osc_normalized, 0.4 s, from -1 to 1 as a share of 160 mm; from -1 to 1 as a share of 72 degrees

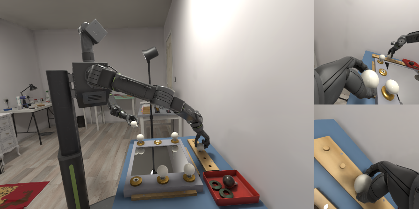R 595 -350 56, -24 5 -97, 90 -36 -24, 44, tips 12 10 105, 20 67 105, 5 67 105, -9 34 55, -18 33 49. L 314 51 146, -1 -82 -58, -100 1 0, 43, tips 12 -10 104, 20 -66 105, 4 -65 105, -8 -36 47, -18 -35 43. Base. Camera -45 -953 506, 48 85 -20, 87 -50 -4

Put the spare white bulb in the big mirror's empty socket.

[-0.002, 0.004, 0.114, 0.000, 0.000, 0.000, 0.30, 0.002, 0.047, -0.008, -0.002, -0.037, -0.003, 0.001, -0.025, -0.002, 0.000, 0.000, -0.009, 0.005, 0.004, -0.006, 0.076, -0.087, -0.014, 0.044, 0.021, 0.014, 0.31, 0.000, 0.000, 0.000, 0.000, 0.000, 0.000, 0.000, 0.000, 0.000, 0.000, 0.000, 0.000, 0.000, 0.000, 0.000, 0.000, 0.000, 0.000]
